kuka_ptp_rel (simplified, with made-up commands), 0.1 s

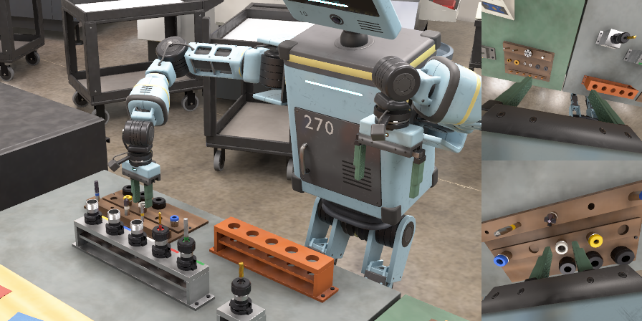R joints 106 79 -123 107 82 -64 30, 356 -467 51, 0 0 -100, 0 -100 0, 39. L joints 130 55 -96 89 -73 108 -144, 457 357 401, -1 -1 -100, 0 -100 1, 110. Torso joints 504. Base. Camera 1644 998 1021, -70 -59 -40, -65 76 0

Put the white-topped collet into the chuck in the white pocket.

; hold
